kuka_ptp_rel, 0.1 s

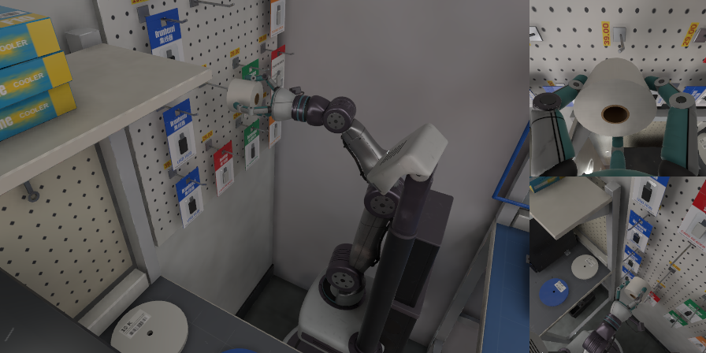R joints -8 -17 61 47 -150, 367 42 459, 99 13 -1, -8 49 -87, 72, tips 0 -47 123, 37 21 123, -34 20 123. Torso joints 382. Camera -86 727 839, 40 -69 -60, -86 -51 0

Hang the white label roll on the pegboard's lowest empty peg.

PTP_REL {A1 1.55, A2 0.01, A3 -0.01, A4 0.42, A5 -0.24}
GRIP(57.3)
